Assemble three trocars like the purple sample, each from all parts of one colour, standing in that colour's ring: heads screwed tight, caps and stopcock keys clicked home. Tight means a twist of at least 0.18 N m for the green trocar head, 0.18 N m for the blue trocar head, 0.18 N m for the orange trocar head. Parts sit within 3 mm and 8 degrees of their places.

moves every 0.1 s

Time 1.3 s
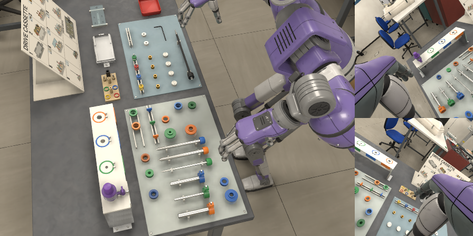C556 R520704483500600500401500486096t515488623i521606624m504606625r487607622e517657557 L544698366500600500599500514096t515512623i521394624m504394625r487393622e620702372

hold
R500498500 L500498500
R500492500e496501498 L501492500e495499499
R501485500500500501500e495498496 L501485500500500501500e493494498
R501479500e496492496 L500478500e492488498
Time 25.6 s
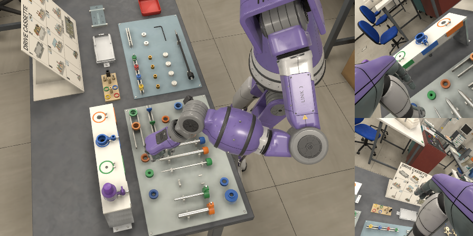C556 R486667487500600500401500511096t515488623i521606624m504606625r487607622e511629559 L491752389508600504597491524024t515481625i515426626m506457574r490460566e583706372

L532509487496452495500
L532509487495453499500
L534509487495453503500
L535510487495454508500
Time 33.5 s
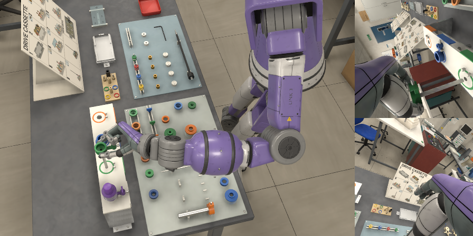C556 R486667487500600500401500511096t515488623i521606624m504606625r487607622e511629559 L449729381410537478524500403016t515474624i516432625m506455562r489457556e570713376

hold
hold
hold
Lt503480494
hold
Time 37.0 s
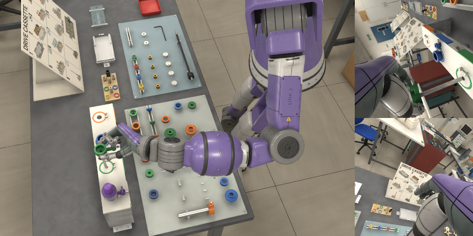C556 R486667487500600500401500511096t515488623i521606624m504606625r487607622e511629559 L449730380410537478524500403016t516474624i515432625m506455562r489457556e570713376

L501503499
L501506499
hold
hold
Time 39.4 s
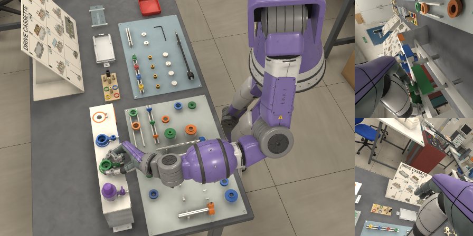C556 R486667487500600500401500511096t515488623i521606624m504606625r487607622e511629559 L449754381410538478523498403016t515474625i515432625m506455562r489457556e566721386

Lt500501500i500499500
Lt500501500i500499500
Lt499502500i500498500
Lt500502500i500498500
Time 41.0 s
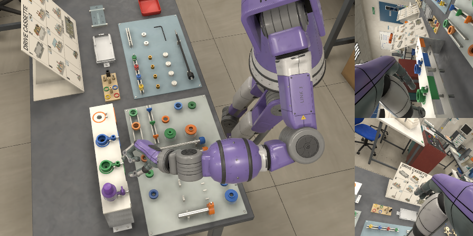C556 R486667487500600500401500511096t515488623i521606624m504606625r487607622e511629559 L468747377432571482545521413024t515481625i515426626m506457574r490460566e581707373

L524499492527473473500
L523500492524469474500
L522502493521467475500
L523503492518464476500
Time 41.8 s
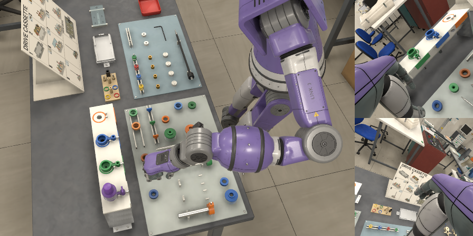C556 R486667487500600500401500511096t515488623i521606624m504606625r487607622e511629559 L490750370501600498600499503024t515480625i515426626m506457574r490460566e588701369

L527508491500455486500
L527508492497455490500
L530509491495454493500
L532510491494454497500
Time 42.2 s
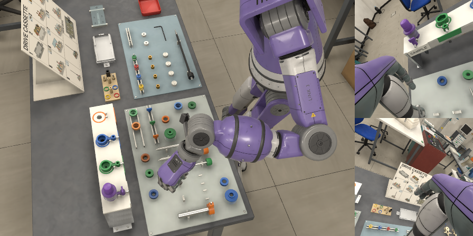C556 R486667487500600500401500511096t515488623i521606624m504606625r487607622e511629559 L502753367516599503577486562024t515480625i515426626m506457574r490460566e589709377

L533509491494455501500
L535510492493455506500
L536511492494456510500e518521539
L538513492495457514500e522517543
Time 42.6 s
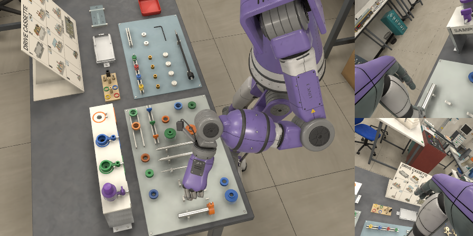C556 R486667487500600500401500511096t515488623i521606624m504606625r487607622e511629559 L515756363506600502526497597024t515480625i515426626m506457574r490460566e594718391

L538520491497461516500e523514547
L535529491498466516500e524506539
L528536492499476512500e520500525
L513534495499489507500e510498510
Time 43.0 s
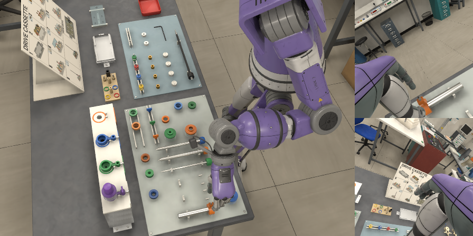C556 R486667487500600500401500511096t515488623i521606624m504606625r487607622e511629559 L529767359485599496479500598024t515480625i515426626m506457574r490460566e604721406

L503526499500497502500e503498499
L499513500e500498495
hold
hold
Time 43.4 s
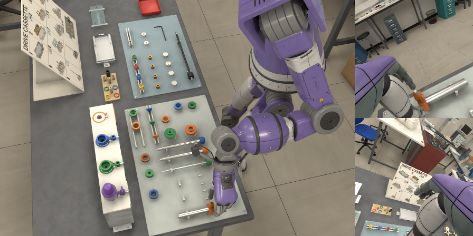C556 R486667487500600500401500511096t515488623i521606624m504606625r487607622e511629559 L529774358483599496476500597024t515480625i515426626m506457574r490460566e604720405

hold
hold
L499508501
L498516501
L497520501
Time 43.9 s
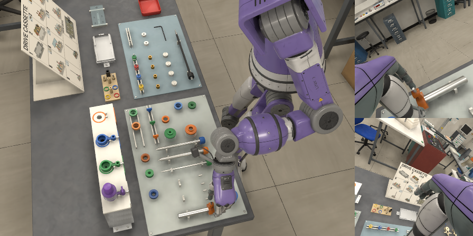C556 R486667487500600500401500511096t515488623i521606624m504606625r487607622e511629559 L529777358483599496476500597024t515480625i515426626m506457574r490460566e604721406

L497517500
L498511500
L499504500
hold
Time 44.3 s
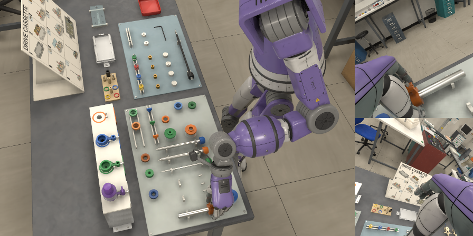C556 R486667487500600500401500511096t515488623i521606624m504606625r487607622e511629559 L528781358483599496476500597024t515480625i515426626m506457574r490460566e602723407

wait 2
Lt500493500i500506500
hold
Lt500493500i500506500
Lt500498499i500503499
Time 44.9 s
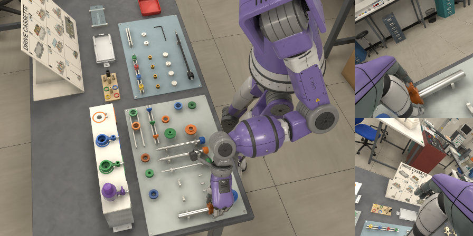C556 R486667487500600500401500511096t515488623i521606624m504606625r487607622e511629559 L528781358483599496476500597017t515476625i515431626m506457574r490460566e602722407

Lt501491498i501509498m500500499r500500499
Lt501484496i502516496m500500497r500500497
Lt502480494i503520494
Lm500500497r500500497
L500495500t502480494m500500497r500500497
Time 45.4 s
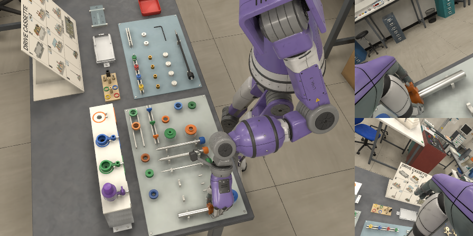C556 R486667487500600500401500511096t515488623i521606624m504606625r487607622e511629559 L528781358483599496476500597015t515474624i516432626m507457570r490460562e602722407

L500486500m500500497
L499471501m500500497r500500497e504495493
L497457503e503494489
L490449509500508495500m500500497r500499497e496493480
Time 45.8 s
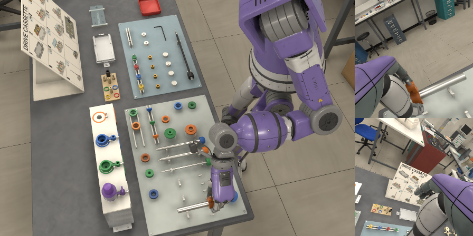C556 R486667487500600500401500511096t515488623i521606624m504606625r487607622e511629559 L527768359484599496477500597015t515474624i516432626m507457567r490460559e603721405

L479450518501522487500e484491465
L468457527503533481500e472490454
L464469532505539480500m500499498r500499499e464489454
L463477534506541484500e464488461
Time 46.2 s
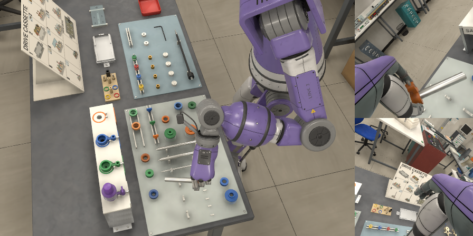C556 R486667487500600500401500511096t515488623i521606624m504606625r487607622e511629559 L516752370507600502522497597015t515474624i516432626m507456564r490458557e594717389

L464480534507543488500
L465481534508545492500m500499499r500499499
L467482533509545497500
L469483532508545502500
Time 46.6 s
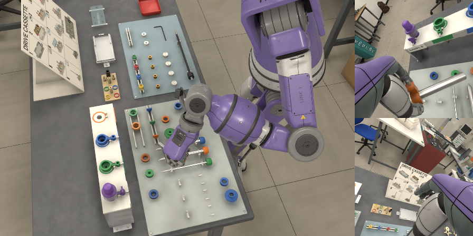C556 R486667487500600500401500511096t515488623i521606624m504606625r487607622e511629559 L502745384519598503574484565016t515474624i516432626m507455563r490457556e583712377

L470483531507544507500
L471483530504544512500
L473483530502544516500
L475485529498541518500
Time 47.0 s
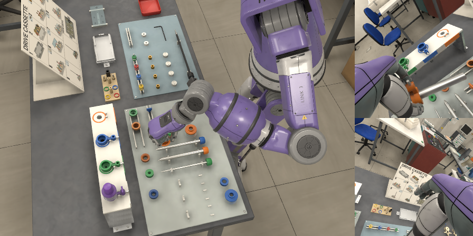C556 R486667487500600500401500511096t515488623i521606624m504606625r487607622e511629559 L491738396503600499599497510016t515474624i516432626m507455563r490457556e581706372

L476485528495540521500
L478486528491538523500e504485490
L478486527488537525500
L479488526485534526500
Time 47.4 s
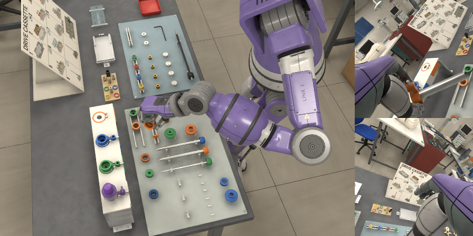C556 R486667487500600500401500511096t515488623i521606624m504606625r487607622e511629559 L480732407470595491587524457016t515474624i516432626m507455563r490457556e582700367

L479489526481532527500
L479490525478528528500
L477491524475526529500
L474493523473523529500
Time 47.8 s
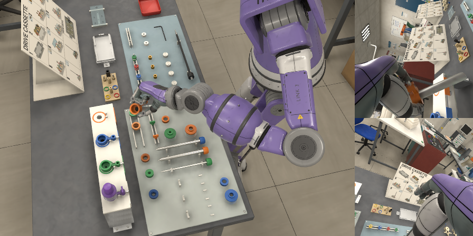C556 R486667487500600500401500511096t515488623i521606624m504606625r487607622e511629559 L470728416432571482552530420016t515474624i516432626m507455563r490457556e578698365

L471496521471519529500
L467498519469516530500
L463500517468513531500
L458501515474509525500
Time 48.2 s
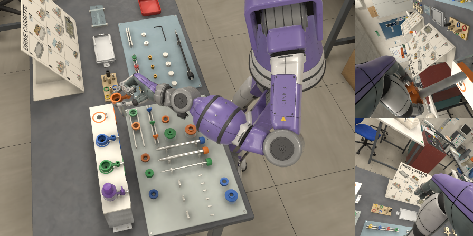C556 R486667487500600500401500511096t515488623i521606624m504606625r487607622e511629559 L455725423407529477526506404016t515474624i516432626m507455563r490457556e569705369

L454502514486504514500
L456502511494501505500
L467503508
L481503504t503481495
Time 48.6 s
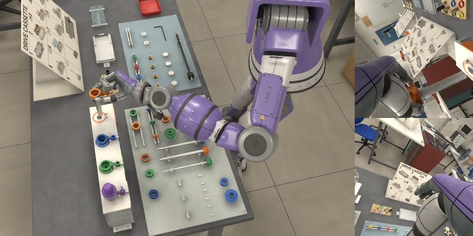C556 R486667487500600500401500511096t515488623i521606624m504606625r487607622e511629559 L439726427405519476524499403016t515474624i516432626m507455563r490457556e554711375

hold
hold
L500500500
hold
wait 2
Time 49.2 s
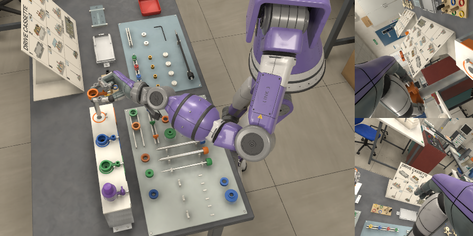C556 R486667487500600500401500511096t515488623i521606624m504606625r487607622e511629559 L439726427405520477524500403016t516474624i516432625m507455563r490457556e552711376

L499507499
L499513498
L499512499
hold
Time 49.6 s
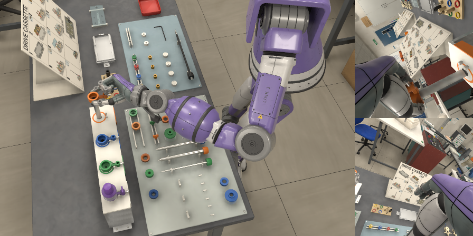C556 R486667487500600500401500511096t515488623i521606624m504606625r487607622e511629559 L438730427405520477524500403016t516474624i516432625m507455563r490457556e553712377

L500500500
hold
hold
hold
L500501500
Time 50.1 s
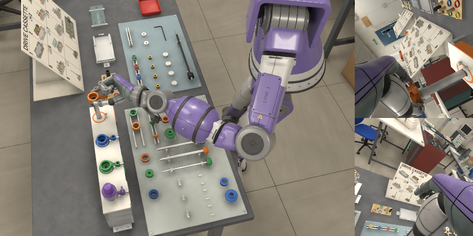C556 R486667487500600500401500511096t515488623i521606624m504606625r487607622e511629559 L438730427405520477524500403016t516474624i516432625m507455563r490457556e553712377

L500501499
L500504499
L500505500
L500504501
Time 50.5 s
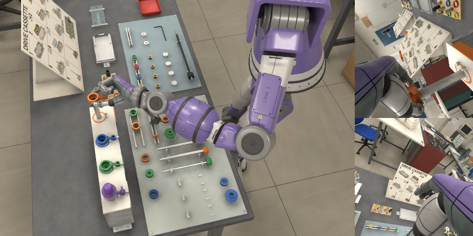C556 R486667487500600500401500511096t515488623i521606624m504606625r487607622e511629559 L438731427405519477524500403016t515474624i516432625m507455563r490457556e553713378

hold
L500503499500500500500
hold
hold
hold
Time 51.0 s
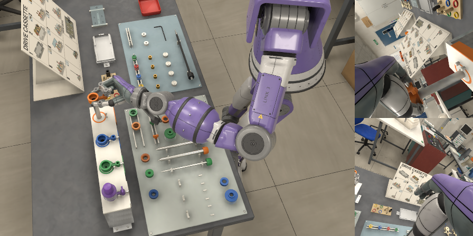C556 R486667487500600500401500511096t515488623i521606624m504606625r487607622e511629559 L438731427405519477524500403016t515474624i516432625m507455563r490457556e553713378

L501498500
L501494500
L500491500
L499490500
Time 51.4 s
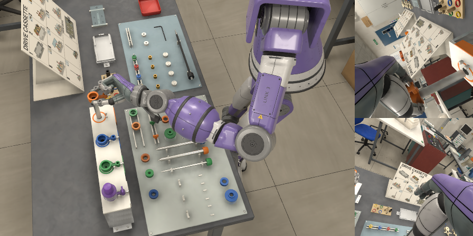C556 R486667487500600500401500511096t515488623i521606624m504606625r487607622e511629559 L438729427405519477524500403016t516474624i516432625m507455563r490457556e553712377

L500494500
hold
L500499500
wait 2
L500504500
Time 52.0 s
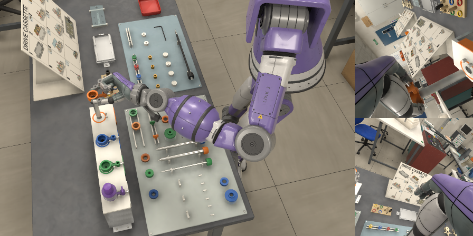C556 R486667487500600500401500511096t515488623i521606624m504606625r487607622e511629559 L438727427405519477524500403016t516474624i516432625m507455563r490457556e553711376

L500508501
L500508501t501481494
hold
hold
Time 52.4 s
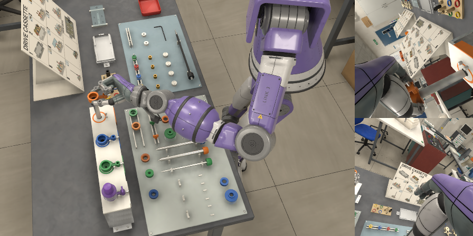C556 R486667487500600500401500511096t515488623i521606624m504606625r487607622e511629559 L438730427405519477524500403016t516474624i516432625m507455563r490457556e553712377

hold
hold
L501501500
hold
L501503500
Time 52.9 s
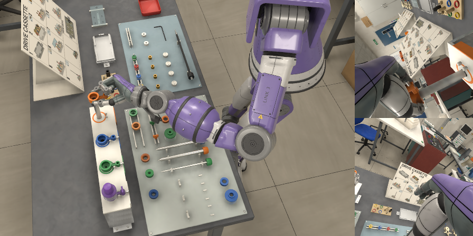C556 R486667487500600500401500511096t515488623i521606624m504606625r487607622e511629559 L438730427405519477524500403016t516474624i516432625m507455563r490457556e553712377

L500505499
L500505499
L500502500
hold
hold
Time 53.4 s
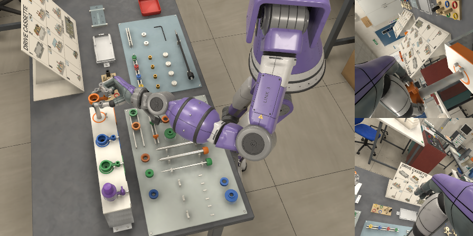C556 R486667487500600500401500511096t515488623i521606624m504606625r487607622e511629559 L438731427405519477524500403016t516474624i516432625m507455563r490457556e554713378

hold
L500512501
L500525501
L500536501
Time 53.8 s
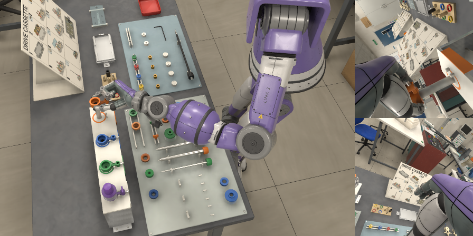C556 R486667487500600500401500511096t515488623i521606624m504606625r487607622e511629559 L438738427405519477524500403016t516474624i516432625m507455563r490457556e554715380

L499537500
L500534500
L500529500t500481495i502520494
L500522501
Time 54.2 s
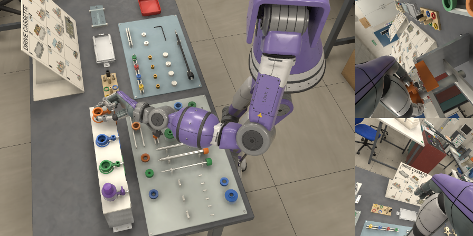C556 R486667487500600500401500511096t515488623i521606624m504606625r487607622e511629559 L438751427405519477524500403016t515474624i516432625m507455563r490457556e556721387

L500516500
L500508500
L500503500
hold
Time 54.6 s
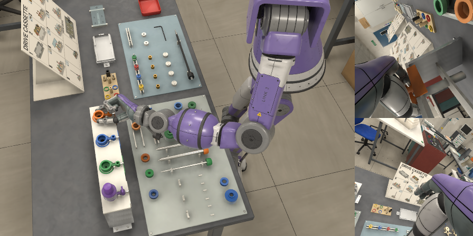C556 R486667487500600500401500511096t515488623i521606624m504606625r487607622e511629559 L438754427405519477524500403016t515474624i515432625m507455563r490457556e556722390

hold
hold
Lt501490498i501510498
Lt501500500i500501500
Lt500501500i500499500
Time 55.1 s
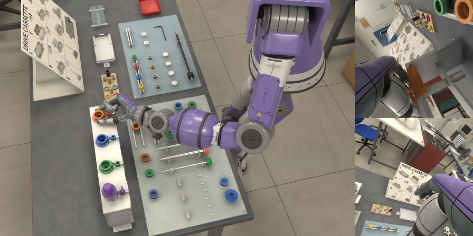C556 R486667487500600500401500511096t515488623i521606624m504606625r487607622e511629559 L438754427405519477524500403017t515475625i515431626m507455563r490457556e556722390

Lt499501500i500499500
Lt499502500i500498500
Li500498500
Lt500504500i500496500m500501504r500501504
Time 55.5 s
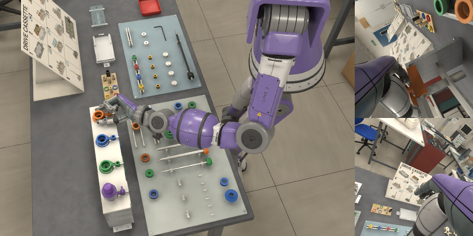C556 R486667487500600500401500511096t515488623i521606624m504606625r487607622e511629559 L438754427405519477524500403021t514478625i515429626m507455563r490457556e556722389

Lm500502507r500501505
Li500498500m500502507r500501505
Lm500500506r500501505
L503494502m500500505r500501505
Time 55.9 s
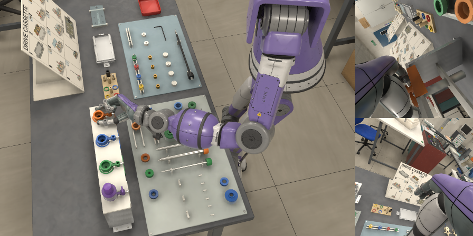C556 R486667487500600500401500511096t515488623i521606624m504606625r487607622e511629559 L438754427405519477524500403024t514481625i515426626m507457571r490459563e556722389

L507483506
L518479515501499499500t501500500
L532484526501497497500r500500501
L537491532503489490500
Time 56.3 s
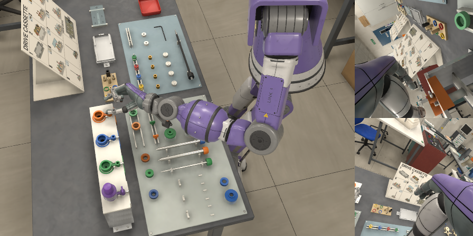C556 R486667487500600500401500511096t515488623i521606624m504606625r487607622e511629559 L447748435406523474526500404024t515481625i515426626m507457574r490460566e562723389

L530495530507479481500e526528553
L523499526512473473500e512528565
L519505524517475468500e496521562
L514510519520482467500e481511541
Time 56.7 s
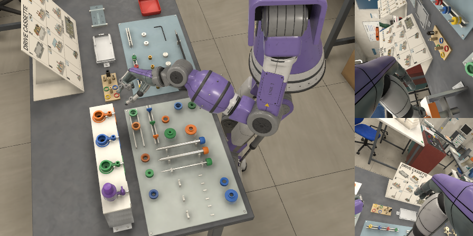C556 R486667487500600500401500511096t515488623i521606624m504606625r487607622e511629559 L458749444435561455557501418025t515481625i515426626m507457574r490460566e567733411

L509520514524492465500e471503519
L504525509524502464500
L500528506522512465500
L498531502519521466500
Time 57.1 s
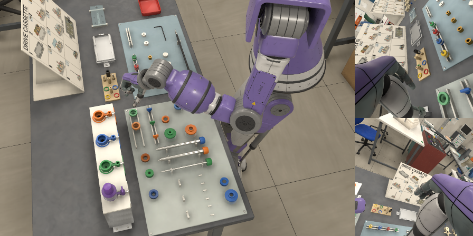C556 R486667487500600500401500511096t515488623i521606624m504606625r487607622e511629559 L461761449472594482551499414025t515481625i515426626m507457574r490460566e554732413

L496531500516527469500e446482486
L496529499512525475500
L497528499507516485500
L499521499503507493500
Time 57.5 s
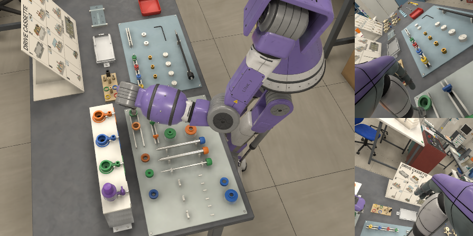C556 R486667487500600500401500511096t515488623i521606624m504606625r487607622e511629559 L461773450499600500524500403025t515481625i515426626m507457574r490460566e536726410

L500511499
L499502500500500500500
hold
hold
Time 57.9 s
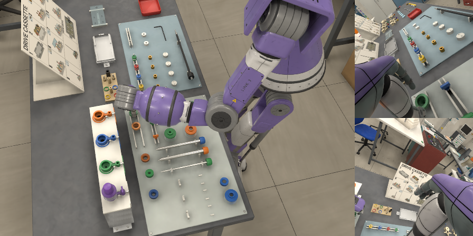C556 R486667487500600500401500511096t515488623i521606624m504606625r487607622e511629559 L461775450500600500524500403025t515481625i515426626m507457574r490460566e535725410

hold
L500507499
L500513499
L501517500
L500514501
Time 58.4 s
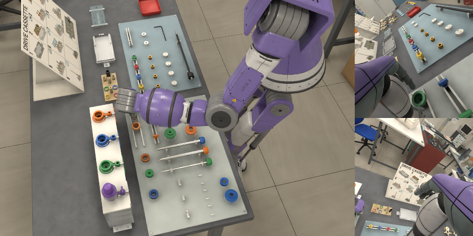C556 R486667487500600500401500511096t515488623i521606624m504606625r487607622e511629559 L461779450500600500524500403025t515481625i515426626m507457574r490460566e535726411

L500509500
L500503500
hold
hold
